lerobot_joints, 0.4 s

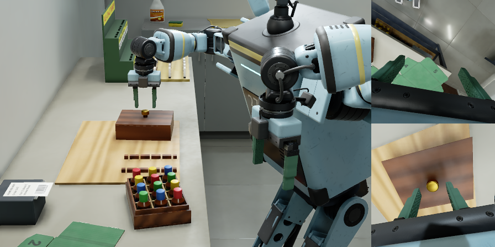R joints 140 105 -120 120 83 -94 -48, 300 -521 117, -1 -1 -100, -91 42 0, 52. L joints 30 126 -3 127 124 -76 29, 313 399 283, 0 0 -100, 0 100 0, 110. Torso joints 463. Base. Camera 818 1233 761, -33 -87 -37, -93 36 0
{"right_j1.pos": 139.6, "right_j2.pos": 104.6, "right_j3.pos": -119.7, "right_j4.pos": 119.9, "right_j5.pos": 83.2, "right_j6.pos": -94.2, "right_j7.pos": -48.4, "right_grip.pos": 47, "left_j1.pos": 30.1, "left_j2.pos": 126.1, "left_j3.pos": -3.4, "left_j4.pos": 127.5, "left_j5.pos": 124.1, "left_j6.pos": -76.1, "left_j7.pos": 28.7, "left_grip.pos": 100, "t1.pos": 463.4, "forward.pos": 0.0, "left.pos": 0.0, "turn_left.pos": 0.0}

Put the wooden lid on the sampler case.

{"right_j1.pos": 138.1, "right_j2.pos": 104.5, "right_j3.pos": -121.0, "right_j4.pos": 119.4, "right_j5.pos": 82.5, "right_j6.pos": -91.2, "right_j7.pos": -49.3, "right_grip.pos": 47, "left_j1.pos": 30.1, "left_j2.pos": 126.1, "left_j3.pos": -3.4, "left_j4.pos": 127.5, "left_j5.pos": 124.1, "left_j6.pos": -76.1, "left_j7.pos": 28.6, "left_grip.pos": 100, "t1.pos": 463.3, "forward.pos": 0.0, "left.pos": -0.1, "turn_left.pos": 0.0}
